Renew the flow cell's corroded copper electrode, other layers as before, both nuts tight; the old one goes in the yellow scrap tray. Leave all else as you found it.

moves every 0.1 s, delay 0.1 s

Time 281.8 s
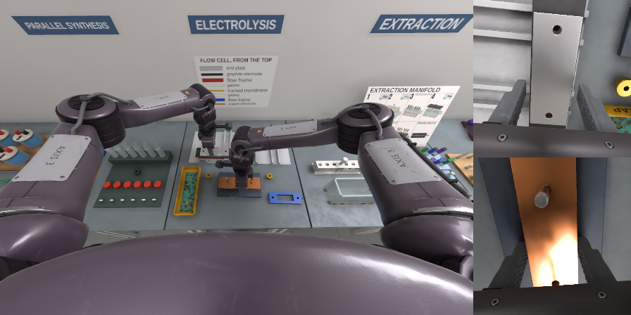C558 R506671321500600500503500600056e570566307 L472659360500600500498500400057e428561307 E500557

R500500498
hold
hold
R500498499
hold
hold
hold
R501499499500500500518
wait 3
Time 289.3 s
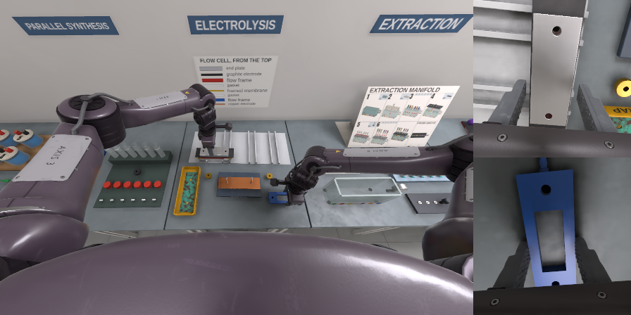C558 R557675305500600500503500600049e613561283 L472659360500600500498500400057e427561307 E500557

R499486499
R499474499
R498464500
R493459501e501481501
R485458503
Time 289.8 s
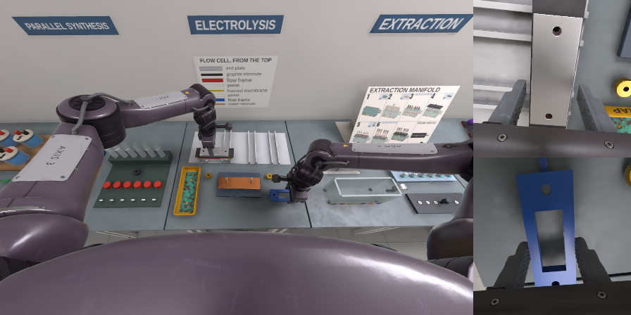C558 R556665305500600501503499600049e616557281 L472659360500600500498500400057e427561307 E500557

R474467507
R463478511
R456489513
R452496514e458500535
R451499514e454500533
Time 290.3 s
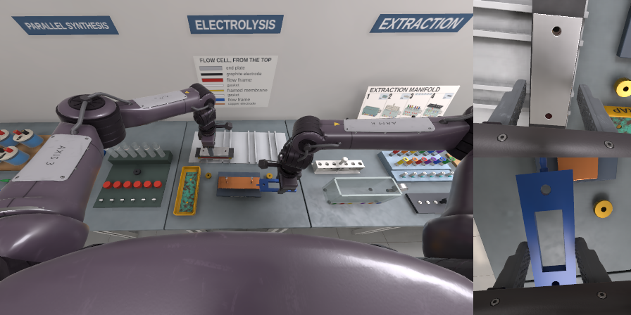C558 R541649310500600500503500600049e606551292 L472659360500600500498500400057e427561307 E500557

R452499514500500500500
R453500513
R455499513
R462499510
R471501508
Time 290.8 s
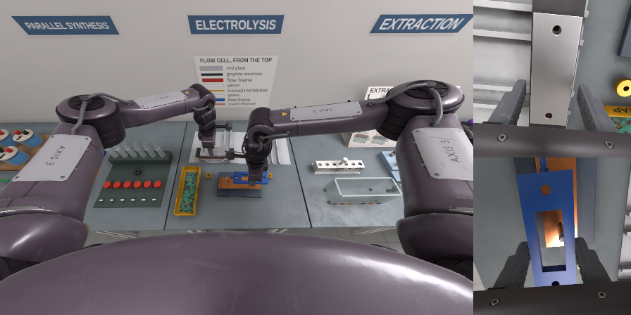C558 R515650318500600499503501600049e581553305 L472659360500600500498500400057e428561307 E500557

R484505504
R494508501
R499506500
hold
hold
